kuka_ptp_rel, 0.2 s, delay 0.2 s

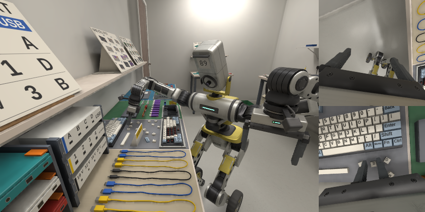R joints 135 62 -122 109 -87 90 84, 443 -345 838, 24 -21 -95, -67 -74 0, 26. L joints 150 55 -126 90 -58 106 -140, 400 340 954, 0 0 -100, 19 -98 0, 110. Torso joints 163. Base. Camera 865 384 1239, -64 -68 -35, -72 69 -4

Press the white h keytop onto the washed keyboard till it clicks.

R: PTP_REL {A1 -0.44, A2 0.13, A3 -0.21, A4 0.20, A5 -0.43, A6 -0.49, A7 0.19}
